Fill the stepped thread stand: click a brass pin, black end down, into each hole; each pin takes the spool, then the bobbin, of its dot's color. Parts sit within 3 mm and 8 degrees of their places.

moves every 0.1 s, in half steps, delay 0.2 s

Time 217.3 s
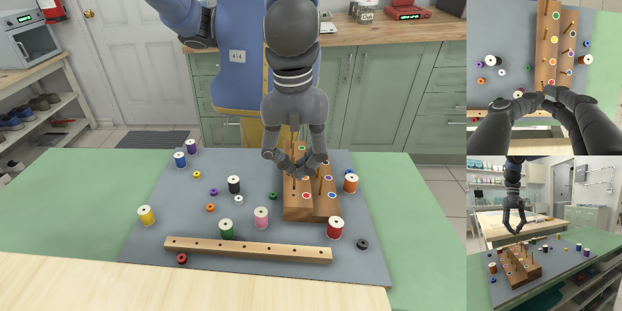C537 R524590350509600505598492484000t500489676i515508678m485505676e435474416

R502512500
R502506502
R502502502
hold
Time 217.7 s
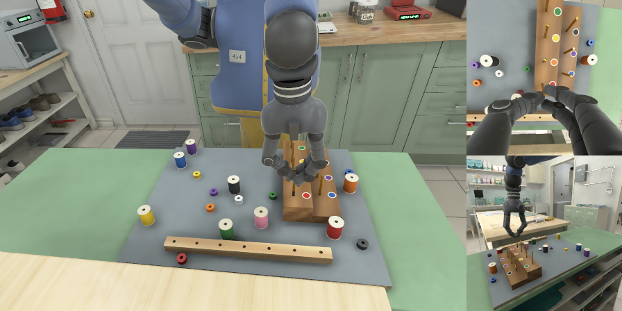C537 R524594350509600505598492484000t500489676i515508678m485505676e434476415

hold
R504502503500500502500t500505498i500493498m500498499
R504508503t500509496i500490496m500495498
R504510501500500502500t500511495i500489495m500494497
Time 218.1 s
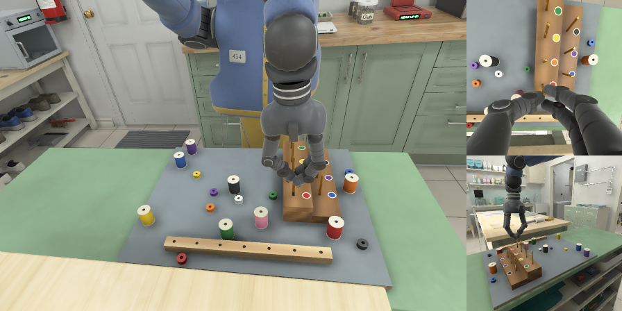C537 R524594350508600505598492484000t500490676i515508678m485505676e435476415

R504508501
R504508501500500502500m500495498
R502508500i500489496
hold
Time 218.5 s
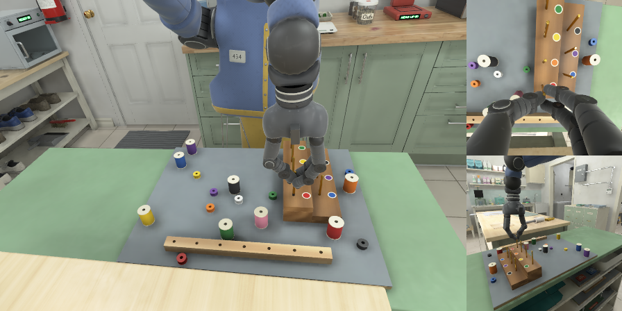C537 R525596350507600505598493484000t500491675i515508677m485503676e436476414

hold
R500500502t500507497i500492496m500497498
Rt500502499i500497499m500499500
R502498500t500499500i500501500m500501500
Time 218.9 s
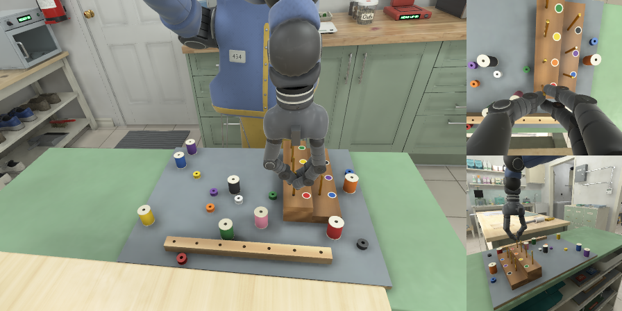C537 R525596350507600505598494484000t500491675i515508678m485503676e436476414

R502496500499500504500t500498500i500502500m500502500
R504490501499500514500t500497500i500503500m500504500
R506484501499500524500t500496500i500504500m500505500
R514478503500500533500t500493500i500507500m500510501
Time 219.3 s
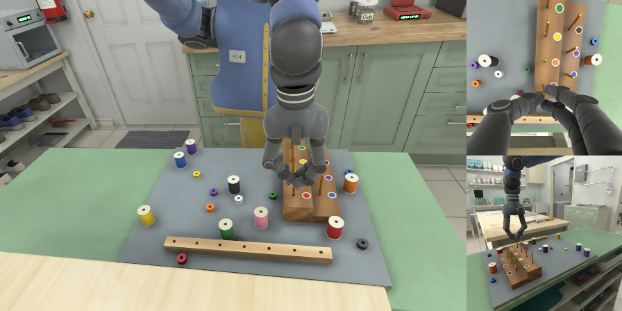C537 R524595350503600504599498484000t500488675i515510678m485505676e440475414

R516476503499498536500t500495501m500509502e647462519
R512482502500498533500m500508502e631472518
R508488502500500522500t500499501e594488511
R504494501500500512500
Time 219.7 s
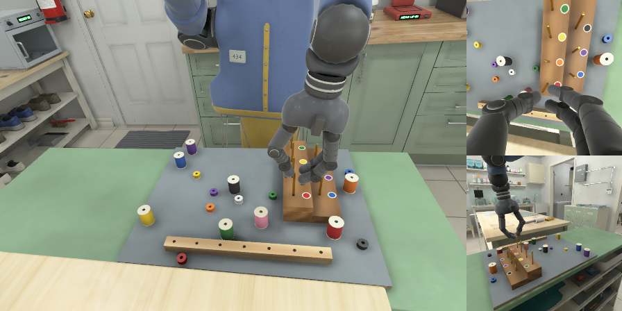C537 R526591350479598504597521485011t500482676i515516678m485514677e466467418

R500498502
Rm500501500
hold
hold
